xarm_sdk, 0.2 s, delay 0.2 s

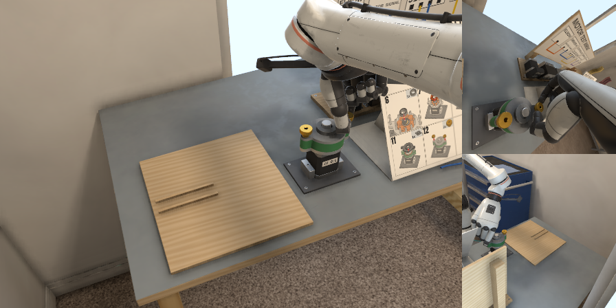R 543 -204 124, -21 -15 -97, 54 -84 1, 11, tips 23 43 155, 25 88 156, 9 63 93, -14 60 83, -31 58 75. Camera 107 315 635, 65 -35 -67, -53 -85 -7
arm.set_servo_cartesian([542.9, -204.0, 123.9, 179.5, 14.9, 32.9])
arm.set_gripper_position(68)
arm.move_thumb(23.3, 43.1, 154.6)
arm.move_index(25.0, 87.7, 156.4)
arm.move_middle(9.2, 62.7, 92.9)
arm.move_ring(-13.7, 59.8, 83.0)
arm.move_little(-31.0, 58.3, 75.1)

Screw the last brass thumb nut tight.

arm.set_servo_cartesian([545.9, -205.4, 124.4, 179.7, 14.9, 65.4])
arm.set_gripper_position(95)
arm.move_thumb(23.8, 39.7, 154.6)
arm.move_index(24.0, 90.7, 156.4)
arm.move_middle(9.2, 62.6, 94.8)
arm.move_ring(-13.7, 59.5, 84.5)
arm.move_little(-30.2, 56.9, 76.7)
